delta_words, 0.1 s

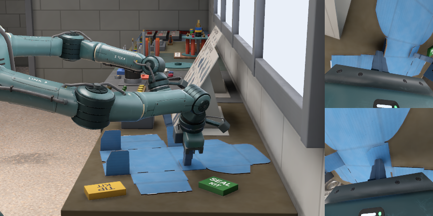R 67 486 1401, -7 92 39, 16 39 -91, 0. L 25 456 1613, 25 91 -32, 17 -37 -92, 0. Base. Camera 1305, 0 23 97, 100 0 0

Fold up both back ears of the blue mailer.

R left 1 down 13 tipaway 0 open 1 L right 9 down 2 near 28 tipnear 1 cw 2 tipleft 5 open 1 B500500500
